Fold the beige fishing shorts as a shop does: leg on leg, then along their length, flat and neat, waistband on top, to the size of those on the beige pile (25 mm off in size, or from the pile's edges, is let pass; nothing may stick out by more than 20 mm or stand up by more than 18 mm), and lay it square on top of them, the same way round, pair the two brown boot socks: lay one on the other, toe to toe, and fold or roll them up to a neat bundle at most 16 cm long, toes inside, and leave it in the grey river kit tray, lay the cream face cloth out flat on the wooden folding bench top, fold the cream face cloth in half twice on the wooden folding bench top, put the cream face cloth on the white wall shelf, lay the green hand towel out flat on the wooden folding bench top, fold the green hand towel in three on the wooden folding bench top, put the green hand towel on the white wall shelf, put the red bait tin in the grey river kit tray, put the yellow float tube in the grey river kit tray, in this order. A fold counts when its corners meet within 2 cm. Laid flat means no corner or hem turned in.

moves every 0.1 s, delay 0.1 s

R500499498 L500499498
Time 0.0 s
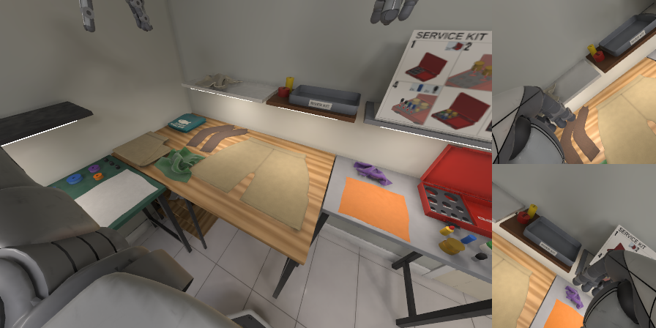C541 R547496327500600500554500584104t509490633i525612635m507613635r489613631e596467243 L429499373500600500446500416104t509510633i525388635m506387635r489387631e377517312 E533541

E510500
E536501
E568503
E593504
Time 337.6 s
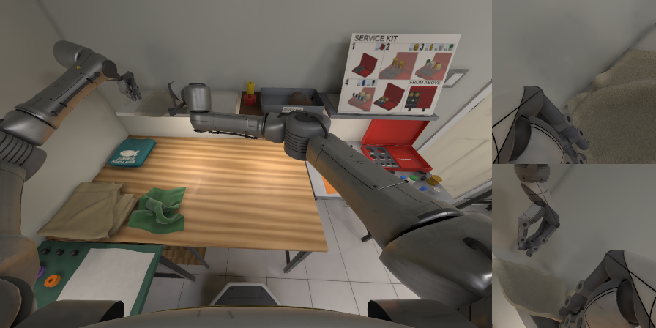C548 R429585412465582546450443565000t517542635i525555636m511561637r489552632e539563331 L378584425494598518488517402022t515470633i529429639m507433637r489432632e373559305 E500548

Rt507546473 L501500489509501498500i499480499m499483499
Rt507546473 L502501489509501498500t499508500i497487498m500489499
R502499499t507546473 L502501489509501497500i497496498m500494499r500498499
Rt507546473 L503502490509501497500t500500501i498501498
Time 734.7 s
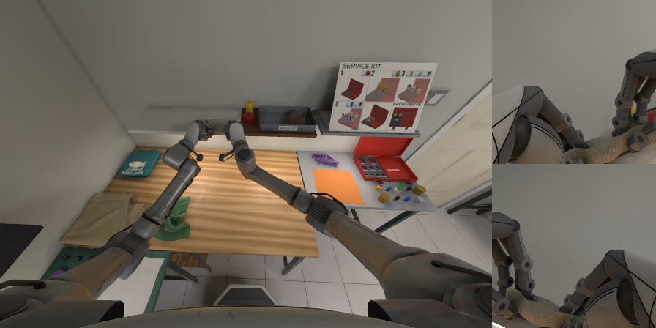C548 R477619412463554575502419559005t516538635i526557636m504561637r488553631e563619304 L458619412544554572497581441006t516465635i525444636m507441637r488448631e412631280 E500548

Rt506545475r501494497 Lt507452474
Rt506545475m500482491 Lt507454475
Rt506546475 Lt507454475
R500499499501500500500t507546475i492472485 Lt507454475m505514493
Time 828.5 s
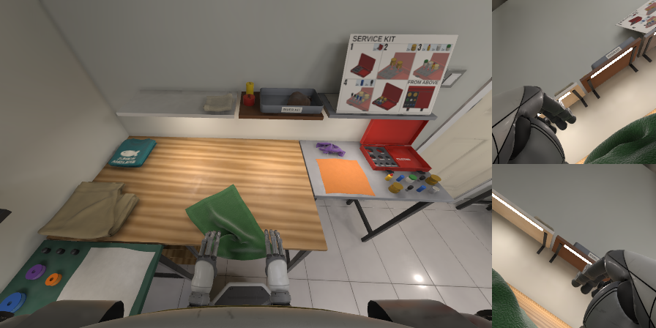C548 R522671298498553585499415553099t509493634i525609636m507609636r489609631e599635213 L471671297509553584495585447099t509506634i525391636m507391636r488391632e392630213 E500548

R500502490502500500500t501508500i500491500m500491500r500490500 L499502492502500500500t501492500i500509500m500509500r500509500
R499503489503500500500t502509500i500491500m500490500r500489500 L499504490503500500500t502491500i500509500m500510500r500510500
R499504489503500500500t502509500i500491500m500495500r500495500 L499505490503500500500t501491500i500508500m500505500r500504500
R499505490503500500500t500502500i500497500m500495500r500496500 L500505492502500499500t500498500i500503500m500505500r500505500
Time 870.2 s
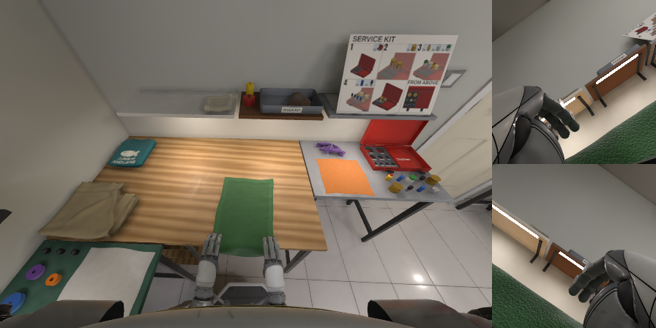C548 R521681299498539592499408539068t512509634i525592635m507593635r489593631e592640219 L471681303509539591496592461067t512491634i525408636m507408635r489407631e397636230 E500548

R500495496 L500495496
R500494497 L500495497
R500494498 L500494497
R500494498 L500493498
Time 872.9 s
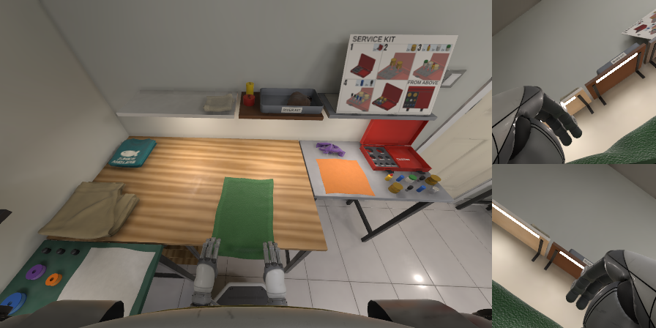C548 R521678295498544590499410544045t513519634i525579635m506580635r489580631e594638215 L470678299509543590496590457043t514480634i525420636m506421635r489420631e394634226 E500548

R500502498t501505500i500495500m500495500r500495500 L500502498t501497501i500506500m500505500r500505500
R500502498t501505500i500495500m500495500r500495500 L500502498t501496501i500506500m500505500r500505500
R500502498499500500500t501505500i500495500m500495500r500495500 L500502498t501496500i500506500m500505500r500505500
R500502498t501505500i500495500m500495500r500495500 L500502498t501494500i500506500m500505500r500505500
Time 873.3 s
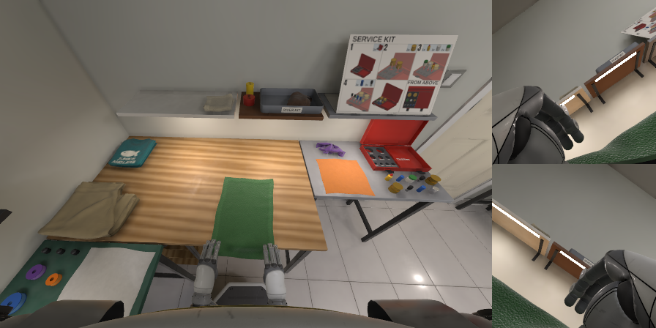C548 R521679294498543590499410543033t514524634i525573635m506573635r489574631e594638215 L470679298509544590496590456033t514476634i525428636m506427635r489427631e394634226 E500548

R500502498t501505500i500495500m500495500r500495500 L500502498t501494500i500506500m500505500r500505500
R500502498t501505500i500495500m500495500r500495500 L500502498499500500500t501495500i500506500m500505500r500505500
R500502498t501505500i500495500m500495500r500495500 L500502498t501495500i500506500m500505500r500505500
R500503498t501504500i500495500m500495500r500495500 L500502498t501495500i500506500m500505500r500505500
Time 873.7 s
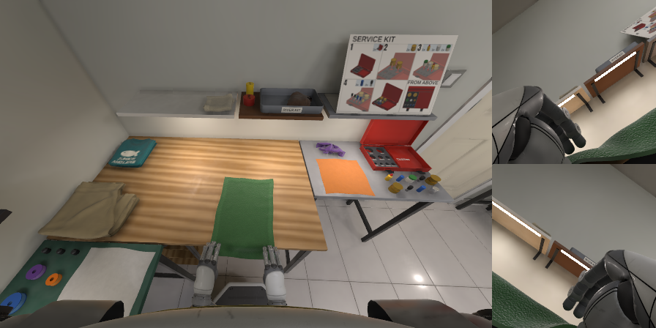C548 R521680294498544590499410544021t515530634i525567636m506567635r489568631e594638214 L470680297509544589496590456019t515470634i525435636m506433635r489433631e394634226 E500548

R500503498499500500500t501505500i500495500m500495500r500495500 L500503498t501495500i500507500m500505500r500505500
R500502498t501505500i500494500m500495500r500494500 L500502498t501495500i500507500m500505500r500505500
R501501498t501505500i500494500m500495500r500494500 L501502498499500500500t501495500i500507499m500505500r500505500
R501502498t501504500i500494500m500495500r500494500 L501502498t501495500i500506498m500505500r500505500
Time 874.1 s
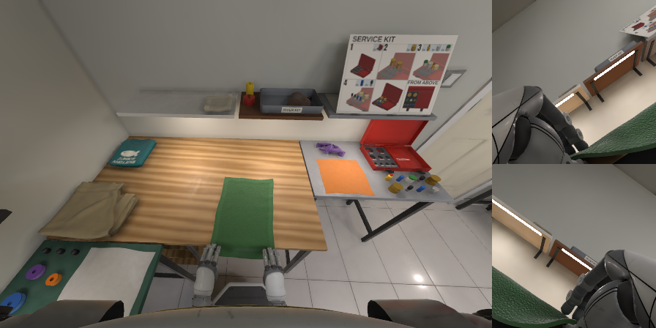C548 R521681293498545589499411545009t516536634i525560636m506561636r489561632e593638214 L470681297509544589496590456006t516464634i525443636m506440636r489439631e394634225 E500548

R500502498t501504500i500494499m500494500r500494500 L500502498t501495500m500506500r500505500
Rt501505500i500494499m500494500r500494500 L500501499t501494500m500506500r500505500
Rt501506500m500494499 Lt501493499m500506499r500505500
Rt501511497i498494498m500495497 Lt501489496i498506498m500505497
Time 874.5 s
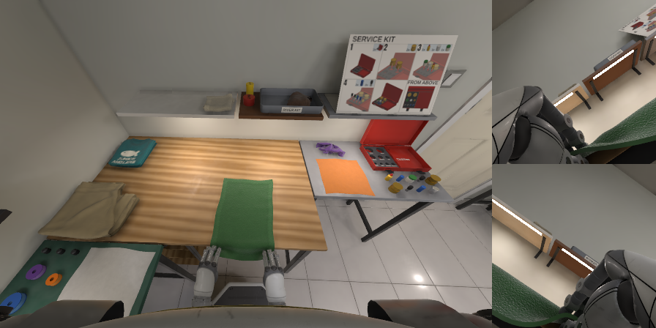C548 R521682293498545589499411545002t516538635i526555636m507556637r489553632e593638214 L470682296509545589496589455000t516461636i526445636m507445637r489446631e395634225 E500548

Rt503529488i495484493m499489494 Lt503471488i495515494m499510494
Rt506543478i493475488m498485491 Lt506457478i493524489m498514492
Rt507547474i493472485m498483491 Lt507454474i492526486m498516491
Rt507546474 Lt507454474
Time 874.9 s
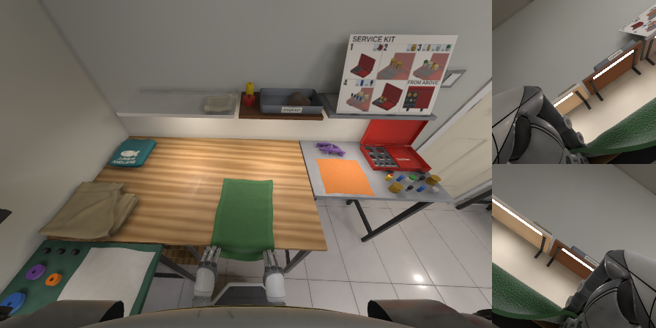C548 R521682293498545589499411545000t517539635i524555636m509555636r489551632e593638214 L470682296509545589496589455000t517460635i525446636m509446636r489449631e395634225 E500548

Rt507546474 Lt507454474m496514492
Rt507546475 Lt507455474
Rt507546475 Lt506455474
Rt507546474 Lt506455474
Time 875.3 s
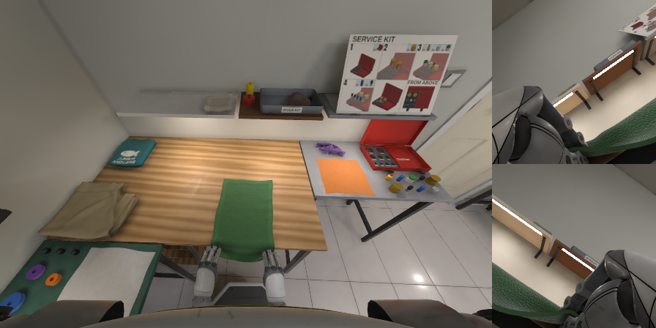C548 R521682293498545589499411545000t517540635i526554636m507555637r489551632e593638214 L470682296509545589496589455000t517459635i526446636m507446636r489449631e395634225 E500548

Rt507546474m498483490 Lt506455474m498515491
Rt507546474 Lt506455474
Rt507546474 Lt506455474
Rt507546474 Lt506455474
Rt507546474 Lt506455475
Rt507546474 Lt506455475
Rt507546474 Lt506455474
Rt507546474 Lt506455474
Rt507546474 Lt506455474
Rt507546474 Lt506455474
Rt507546474 Lt506455474
Rt507546474 Lt506455474
Rt507546474 Lt506455474
Rt507546474 Lt506455474
Rt507546474 Lt506455474
Rt507546474 Lt506455474
Rt507546474 Lt506455474
Rt507546474 Lt506455474
Rt507546474 Lt506455474
Rt507546474 Lt506455474
Rt507546474 Lt506455474
Rt507546474 Lt506455474
Rt507546474 Lt506455474
Rt507546474 Lt506455474
Rt507546474 Lt506455474
Rt507546474 Lt506455474
Rt507546474 Lt506455474
Rt507546474 Lt506455474
Rt507546474 Lt506455474
Rt507546474 Lt506455474
R500497500498500500500t507546475 L500497500499500501500t506455474
R501494500497500500500t507546475 L500494500498500501500t506455474
R501491500496500500500t507546474 L500491501496500500500t506455474
R501488501495500500500t507546474 L499488501495501500500t506455474
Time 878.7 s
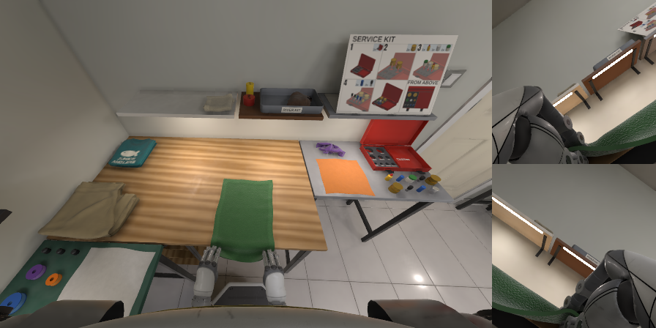C548 R521681293498547588499412547000t517540635i526554636m507555637r489551632e594637213 L470681296508547588495588454000t517458635i526446636m507446636r489449631e394634224 E500548

R501487502494500499500t507546474 L499486502494501501500t506455474
R501486502493500499500t507546475 L500487502492500501500t506455474
R501486503492499500500t507546475 L500487503491500501500t506455475
R501487504491499500500t507546474 L500486504491501501500t506455475
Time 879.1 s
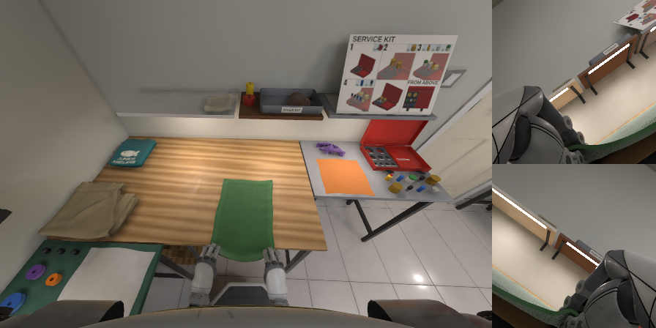C548 R521676293499555583499417555000t517540635i526554636m507555637r489551632e597635210 L470676297508555583494583445000t517458635i526446636m507446636r489449631e389631223 E500548

R501487506491500500500t507546474 L500487506491501501500t506456475
R501487507490500500500t507546474 L500488507490500501500t506456474
R502488507490500500500t507546474 L500488507490500501500t506456474e494496500
R502489507490500500500t507546474 L501488507490500501500t506456474
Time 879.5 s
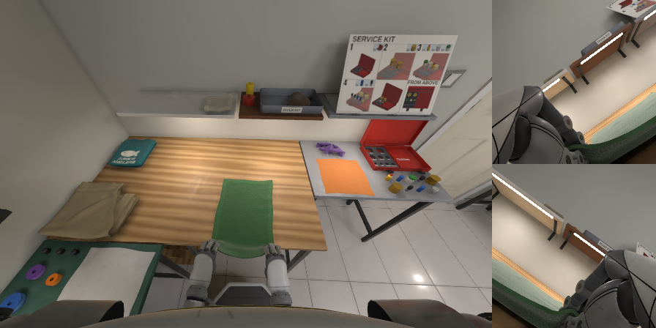C548 R522671295498567574498426567000t517540635i526554636m507554636r489551632e599633206 L470672299508567574493574434000t517458635i526446636m507446636r489449631e386628221 E500548

R501490507490500500500t507546474 L501489507491500501500t506456475
R501490507490500500500t507546474 L500490507491500501500t506456475
R501490508491500500500t507546474 L500491508490500501500t506456475
R501490508491501499500t507546474 L500491508490500501500t506456475
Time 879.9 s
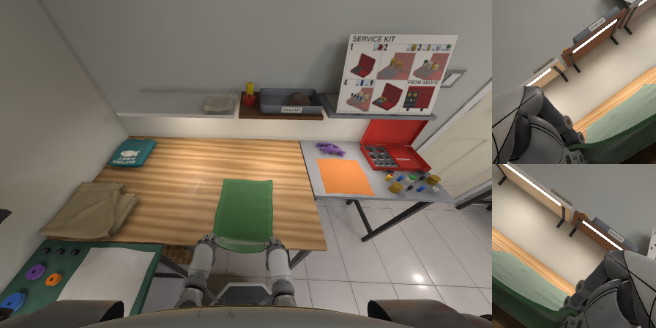C548 R522667298498577563498437577000t517540635i526554636m507554636r489551632e598632203 L470667302507577564492564424000t517458634i526446636m507446636r489449631e384627221 E500548

R502491509490501499500t507546474 L501491508490500501500t506456475
R502491509490500500500t507546474 L501491508490500501500t506456475
R501492509490500500500t507546474 L501491509490500501500t506456475
R501493509490500500500t507546474 L500492509490500501500t506456475
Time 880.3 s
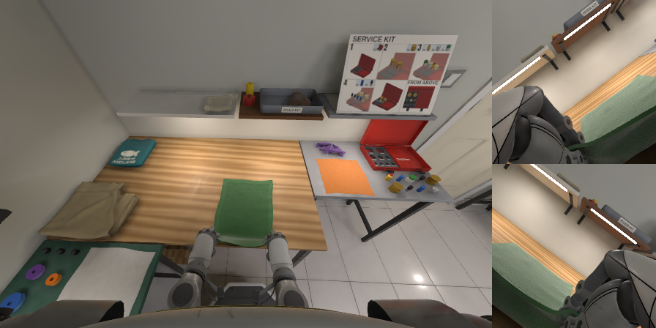C548 R523664302499586551498449586000t517540635i526554636m506554636r489551632e595634202 L470664305506586551491551415000t517458634i526446636m507446636r489449631e385628222 E500548

R502493509490500499500t507546474 L500493509490500502500t506456475e503504517
R502493509490500499500t507546474 L500494509490500502500t506456475e503504519
R501494510490501499500t507546474 L501494510490500501500t506456475e504504520
R501495510490501500500t507546474 L501495510490500501500t506456475
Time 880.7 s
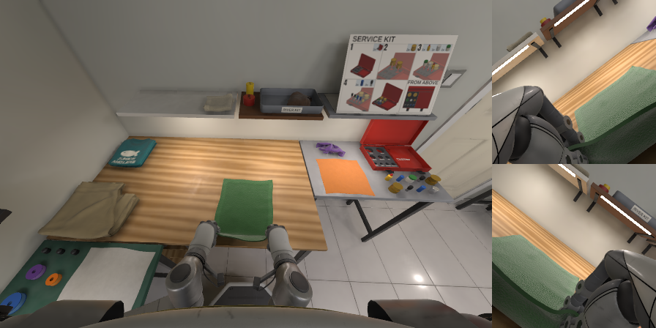C548 R523662305499593538498462593000t517540635i526554636m506554636r489551632e591637206 L470662308504593537490538408000t517458634i526446636m507446636r489449631e386629229 E500548

R502495510490500500500t507546474 L501495510490500502500t506456475
R502495510490500499500t507546474 L501494510490500502500t506456475
R502495510490500499500t507546474 L501495511490500502500t506456475
R502495511489500499500t507546474 L500495511490500501500t506456475
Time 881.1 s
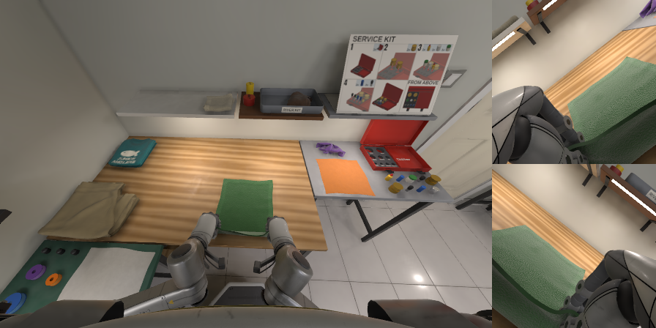C548 R524660309499598522498478598000t517540635i526554636m506553636r489551632e585641217 L470660313503598521489521403000t517458634i526446636m507446636r489449631e389632240 E500548

R501495511490500500500t507546475 L500496511490500501500t506456475
R502496511490500500500t507546475 L501496511490500502500t506456475
R502497511490500499500t507546474 L501497511490500502500t506456475
R502498512490500499500t507546474 L501498511490500502500t506456475
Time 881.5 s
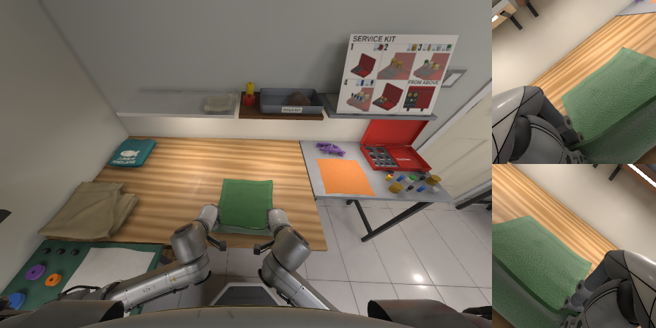C548 R524659313499600509498491600000t517540635i526554636m506553636r489551632e582643225 L471659317501600508489508401000t517458634i526446636m507446636r489449631e391632247 E500548

R501499512490500499500t507546474 L501499512491500501500t506456475e505497527
R501500512490500499500t507546474 L501500512491500501500t506456475
R502501513491500500500t507546474 L500501513491500501500t506456475
R502502513491500500500t507546474 L500501513491500502500t506456475
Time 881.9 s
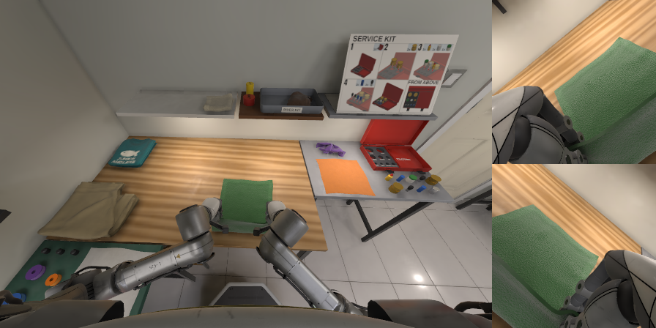C548 R524659318500600492498508600000t517540635i526554636m506553636r489551632e576645238 L471659321500600492489492401000t517458634i526446636m507446636r489449631e395631260 E500548

R502503513491500500500t507546474e496498528 L501502514491500502500t506456475
R502504513491500499500t507546474e501497530 L501503514491500501500t506456475
R502504513491500499500t507546474e503496530 L501504513491500501500t506456475
R502504512491500500500t507546474e502495528 L501504512491500501500t506456475
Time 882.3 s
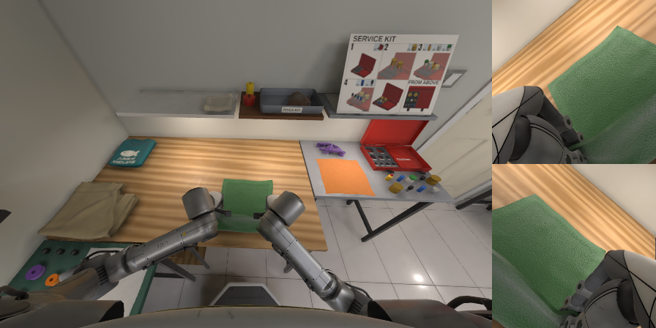C548 R525661323500598480497520598000t517540635i526554636m506553636r489551632e575644247 L471661326498598480489480403000t517458634i526446636m507446636r489449631e397631267 E500548

R502504512492500500500t507546474e499496523 L501505511492500501500t506456475
R502505511493500500500t507546474e497496519 L501506511493500501500t506456475
R501507510493500500500t507546474e499496518 L500507510493500501500t506456475
R501508510493500500500t507546474e502495519 L500508511493500501500t506456475
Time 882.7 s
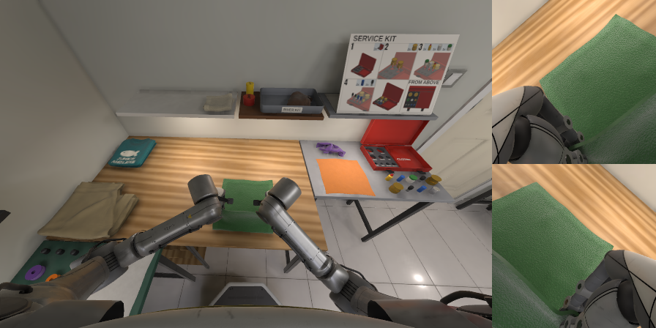C548 R525663327501595468497532595000t517540635i526554636m506553636r489551632e575643256 L472663331496595468489468406000t517457634i526446636m507446636r489449631e401629273 E500548

R502509510493501499500t507546474e504494519 L500509510493499501500t506456475
R502509509493501499500t507546474e505494518 L501509509494499501500t506456475
R502510507494500500500t507546474e503495514 L500510508495500501500t506456475
R502510506496500500500t507546474 L500510508496500501500t506456475
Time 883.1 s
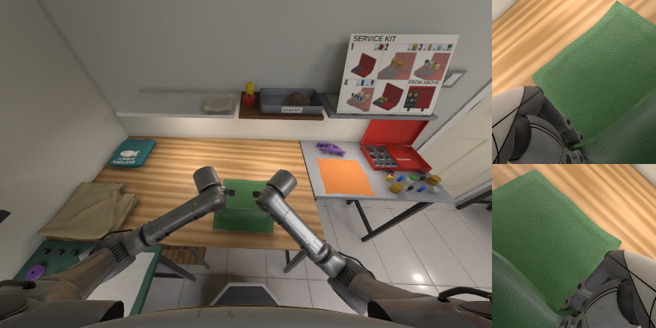C548 R525667331501591458498542591000t517540635i526554636m506553636r489551632e576641264 L472667334495591458490458410000t517457634i526446636m507446636r489449631e404628279 E500548

R501510506497500500500t507546474 L500510507496500500500t506456475
R501511506497500500500t507546474 L500510506497500500500t506456475
R501509504497500500500t507546474 L499509504498500500500t506456475
R502507503498500500500t507546474 L499507503498500501500t506456475
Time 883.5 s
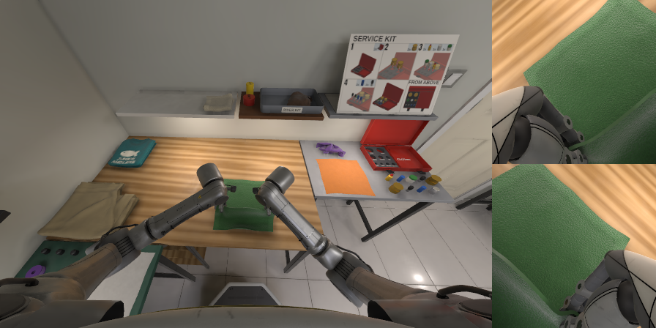C548 R526671334501588452498548588000t517540635i526554636m506552636r489551632e575640267 L472671337495588452489452413000t517457634i526446636m507446636r489449631e406628282 E500548

Rt507546474 L499504501t506456475
R501501500t507546474 Lt506456475
Rt507546474 Lt506457475
Rt507546474 L499500499t506456475
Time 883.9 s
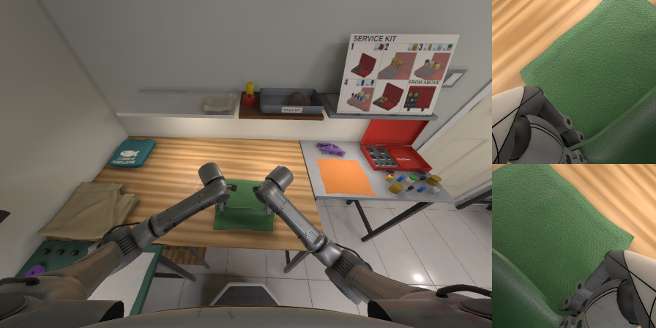C548 R526673335501586450498550586000t517540635i526554636m506552636r489551632e575639268 L472673338494586450490450414000t517457634i526446636m507446636r489449631e407628282 E500548

Rt507546474 Lt506456475
R501501500t507546474 L499501500t506456475
R501501501t507546474 L500501501t506456475
R501502502t507546474 L500502502t506456475
R501502503t507546474 L500502502t506456475
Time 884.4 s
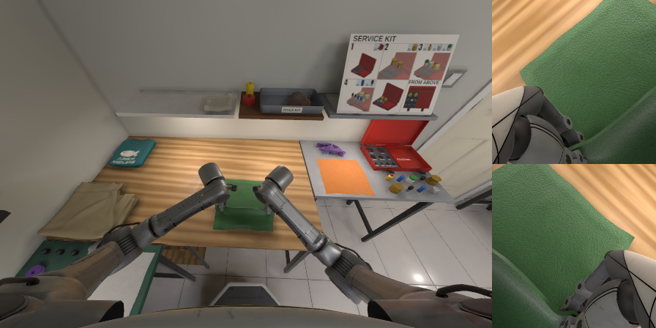C548 R526673335501587450498550587000t517540635i526554636m506552636r489551632e575639269 L473673339494587450490450414000t517457634i526446636m507446636r489449631e407628283 E500548

R501503503t507546474 L500502502t506456475
R501503503t507546474 L500503502t506456475
R501502503t507546474 L499502502t506456475
R501501502t507546474 L499501501t506456475
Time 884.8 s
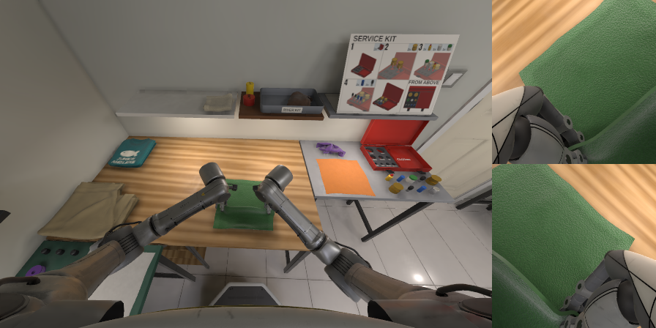C548 R526674337501587450498550586000t517540635i526554636m506552636r489551632e574639270 L473674340494587450490450414000t517457634i526446636m507446636r489449631e408628283 E500548

Rt507546474 Lt506457475
R501500500t507546474 L500500499t506457475
Rt507546474 Lt506456475
Rt507546474 Lt506456475
Rt506545475i491474486m499486492 Lt506457475
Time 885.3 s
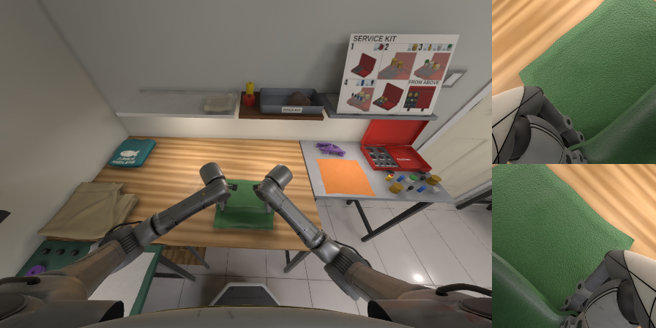C548 R526675338501587450498550587000t517540635i526554636m506552636r489551632e574639270 L473675340494587450490450414000t517457634i526446636m507446636r489449631e408627283 E500548

R500499498t504535483i494482491m499493495r500505500 L499499498t504467483i494517491m499508494r500495501
R500499497t501511495i498502499m500508499r500514500 L499498497t500491495i499496499m499493498r500484501
R500498496t498491499i500519501m501515500r500519500 L499498497t498512500i500484501m499488499r500481500
R501498496t498486499i500519500m501520500r500513500 L500498496t497517501i498483500m499485500r500487499
R500498496t497483500i499518498m501516500r500510500 L500498496t497520502i497483499m500484501r500490499
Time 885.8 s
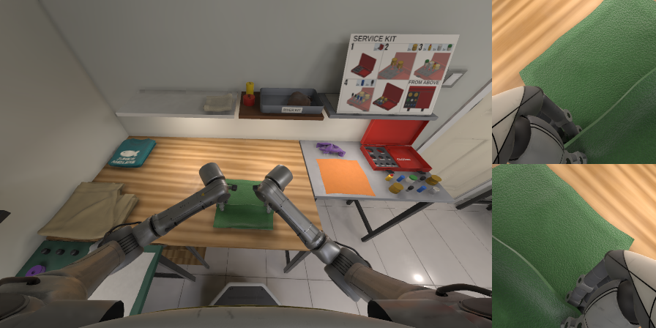C548 R526674337501587450498550587009t517539633i526564636m506564635r489567632e574639270 L472674340494587450490450414008t517460633i527436636m506437635r489433632e408628283 E500548

R500498496t499492501i499507499m500507500 L500498496t499509500i498493499m500491500
R500498496i499501500 L500498497t500502500i500498500m500497500
R500498497t500501501i500498501 L500498497i501502500m500501500r500499500
R500498497 L500497497t500499500
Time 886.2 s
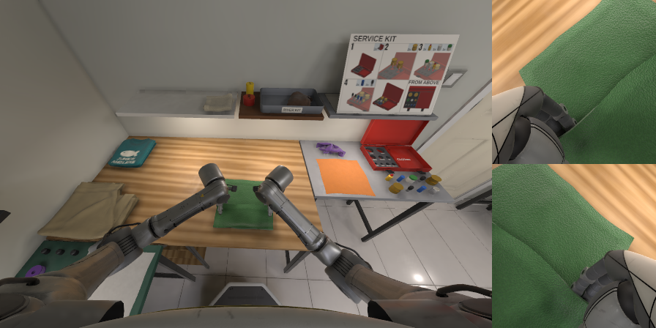C548 R526674336501587450498550587032t515526634i525575635m507574635r489574632e575639269 L472674338494587450490450414032t515474634i525425635m506425635r489426631e407628282 E500548

R500498496t500501500 L500497496t500499500i500501500
R500498496 L500497496
R500498496 L500498497
R500498498 L500499498
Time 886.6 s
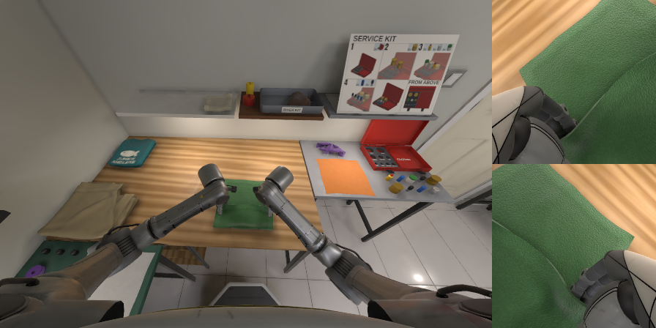C548 R526673335501587450498550587031t515527635i525574636m506574635r489574632e575639268 L472673337494587451490450414030t515473634i525426635m506426635r489426631e407628282 E500548

L500499499
R500498502 L500499501
R501498504 L501498504
R501499506 L501498506
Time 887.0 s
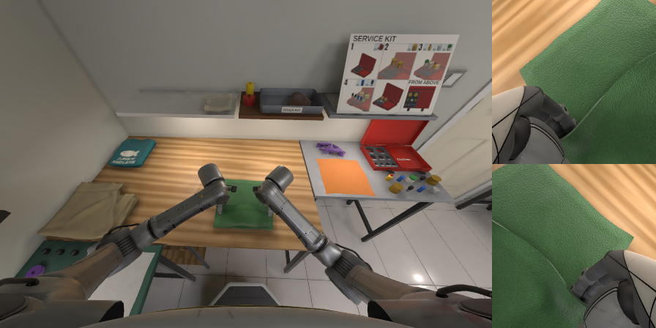C548 R526673336501587450498550587031t515527635i525574636m506574635r489574632e575639269 L472673338494587450490450414030t515472634i525426635m506426635r489426631e407628282 E500548

R501499506 L501499506
R500499505 L501499506
R500498505 L501498506
R501498506 L501498506
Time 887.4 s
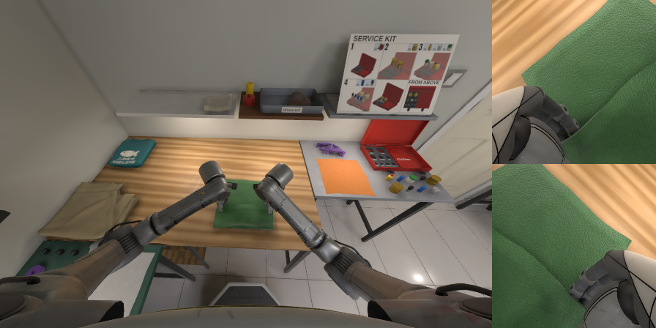C548 R526673338501587450498550587031t515527635i525574636m506574635r489574632e574639270 L473673341494587450490450414030t515472634i525426635m506426635r489426631e408627284 E500548

R501498506 L501498506
R501499506 L501498506
R501499506 L501499505
R501498506 L500499505
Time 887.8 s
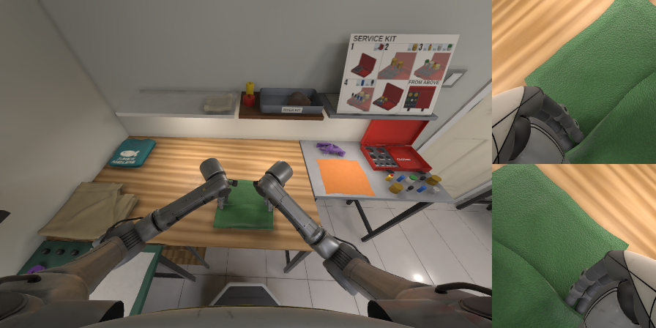C548 R526672341501587450498550587031t515527635i525574636m506574635r489574632e574638273 L473672344494587450490450414030t515472634i525426635m506426635r489426631e409626286 E500548

R501498505 L500498506
R500499505 L501498506
R500498505 L501498506
R501494505 L500494505
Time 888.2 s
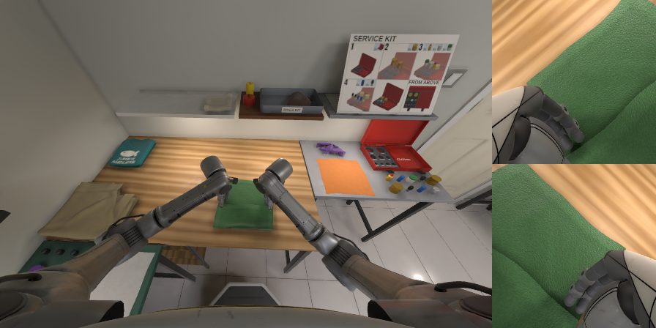C548 R527672344501587450498550587031t515527635i525574636m506574635r489574632e574637275 L473672346494587450490450414030t515472634i525426635m506426635r489426631e410626288 E500548

R502490504 L499490504
R502488503 L499488503
R502487503 L499487503
R502487504 L499487504
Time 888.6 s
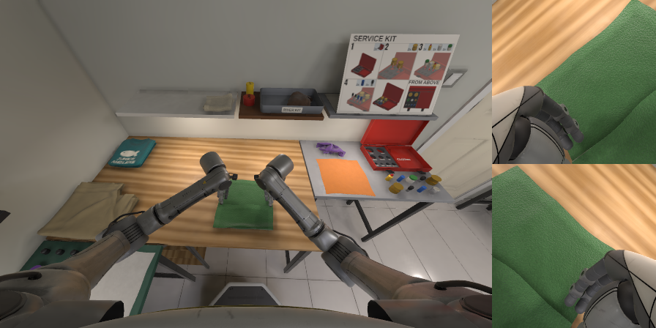C548 R527668346501587450498550587031t515527635i525574636m506574635r489574632e574636277 L473668348494587450490450414030t515472634i525426635m506426635r489426631e410624290 E500548

R502488504 L499487504
R501488503 L500488504
R501488503 L500488503
R501491502 L500491501
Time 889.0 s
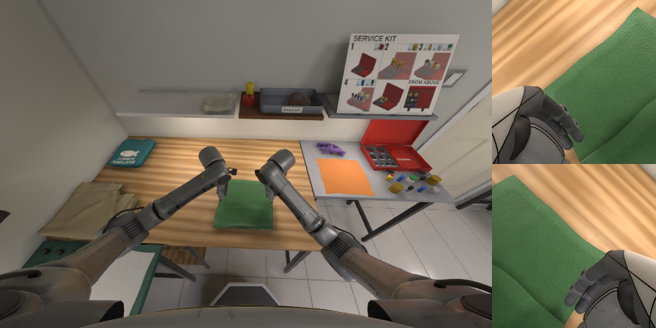C548 R528663347501587450498550587031t515527635i525574636m506574635r489574632e573634280 L472663350494587450490450414030t515472634i525426635m506426635r489426631e410623292 E500548

L500496500
hold
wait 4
R500499498 L501498498
hold
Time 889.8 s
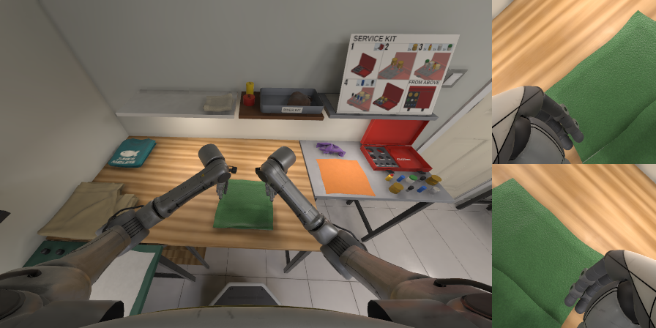C548 R528662348501587450498550587031t515527635i525574636m506574635r489574632e573634281 L472662351494587450490450414030t515472634i525426635m506426635r489426631e410622293 E500548

hold
hold
R500498496503500500500t500498500i500503500m500502500r500503500 L499498496503500500500t500503500i500497500m500497500r500497500
R500495492506500500500t499494500i500506500m500506500r500507500 L499496492506500499500t499506500i500493500m500493500r500493500
R500493486509500500500t499493500i500507500m500507500r500507500 L498494487510500499500t499507500i500493500
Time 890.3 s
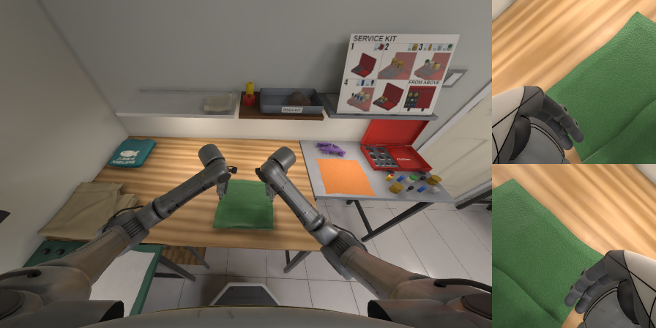C548 R528662347501587452498549587031t515527635i525574636m506575635r489575632e573634280 L473661350494587452490451413031t515473634i525426635m506426635r489425631e410622292 E500548

R499493483512500500500 L498493483512500498500
R499494482514500501500 L497493482513500498500
R499495482514499501500 L498495482513501498500
R499496482513499500500e515506475 L498496482513501499500e484505477
